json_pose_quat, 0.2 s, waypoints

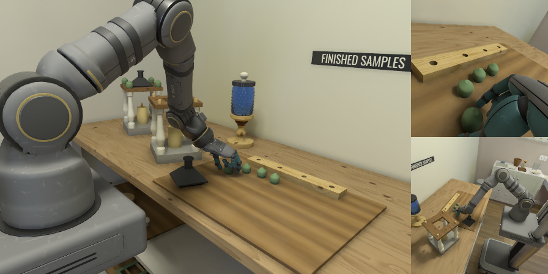R 555 92 846, 40 15 -91, 34 -94 0, 28, tips 13 11 105, 13 67 105, 5 37 62. Base. Camera -38 -480 1199, 63 72 -30, 76 -65 2
{"arm": {"position": [0.555, 0.092, 0.846], "rotation": [0.039, -0.961, -0.170, -0.214], "gripper": 0.028, "thumb": [0.013, 0.011, 0.105], "index": [0.013, 0.067, 0.105], "middle": [0.005, 0.037, 0.062]}, "base": [0.000, 0.000, 0.000]}

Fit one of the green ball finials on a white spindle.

{"arm": {"position": [0.555, 0.091, 0.846], "rotation": [0.038, -0.961, -0.174, -0.211], "gripper": 0.012, "thumb": [0.013, 0.024, 0.105], "index": [0.013, 0.055, 0.105], "middle": [0.005, 0.037, 0.061]}}
